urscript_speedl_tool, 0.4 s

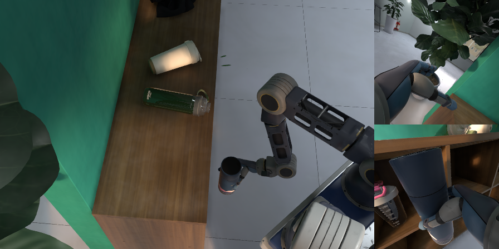R 131 1356 612, -71 52 -48, -59 -6 80, 69, tips 12 -2 105, 16 81 106, 2 78 106, -11 78 103. L -6 986 178, -56 14 82, 83 -1 56, 81, tips 13 10 103, 18 -89 104, 3 -89 105, -11 -90 102. Camera 1845, -1 85 53, 100 2 0

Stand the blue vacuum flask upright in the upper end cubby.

speedl(in_tool([-0.025, -0.001, 0.022, -0.06, 0.04, 0.16]), a=5) # right
rq_move(85) # right
set_thumb([0.000, 0.000, 0.000]) # right
set_index([0.000, 0.000, 0.000]) # right
set_middle([0.000, 0.000, 0.000]) # right
set_ring([0.000, 0.000, 0.000]) # right
speedl(in_tool([0.000, 0.000, 0.000, 0.00, 0.00, 0.00]), a=5) # left
rq_move(0) # left
set_thumb([0.000, 0.000, 0.000]) # left
set_index([0.000, 0.000, 0.000]) # left
set_middle([0.000, 0.000, 0.000]) # left
set_ring([0.000, 0.000, 0.000]) # left
